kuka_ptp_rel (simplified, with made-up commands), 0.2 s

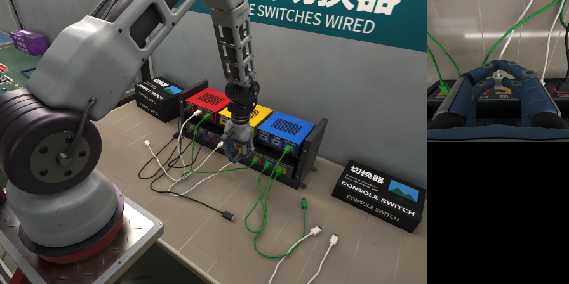R joints 5 50 110 0 19 -95, 697 -48 895, 1 0 -100, 1 100 0, 0, tips 19 -3 146, 18 6 147, -18 14 146, -18 -12 145. Torso joints 564. Base. Camera 66 -386 1481, 66 46 -59, 58 -81 2

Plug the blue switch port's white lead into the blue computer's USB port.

PTP_REL {A1 3.70, A2 -3.49, A3 0.07, A4 0.47, A5 3.42, A6 -4.50}
